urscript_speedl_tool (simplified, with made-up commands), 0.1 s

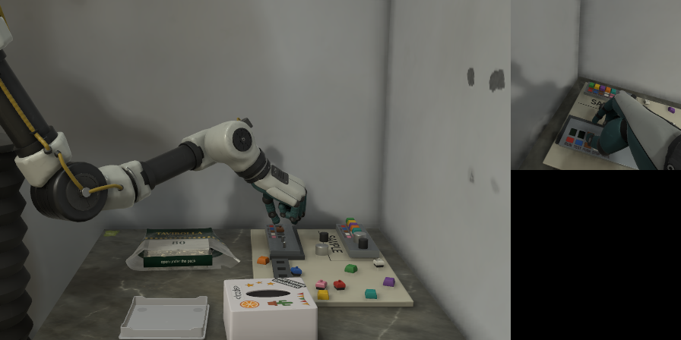R 65 356 1293, 2 90 43, 100 0 -5, 11, tips 15 28 124, 16 65 126, 7 44 73, -10 41 65, -22 40 58. Camera 411, 0 19 98, 100 -1 0

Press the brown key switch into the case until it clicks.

speedl(in_tool([-0.015, 0.009, 0.025, -0.02, -0.10, -0.01]), a=5)
rq_move(226)
set_thumb([0.000, 0.000, 0.000])
set_index([0.000, 0.000, 0.000])
set_middle([0.000, 0.000, 0.000])
set_ring([0.000, 0.000, 0.000])
set_little([0.000, 0.000, 0.000])
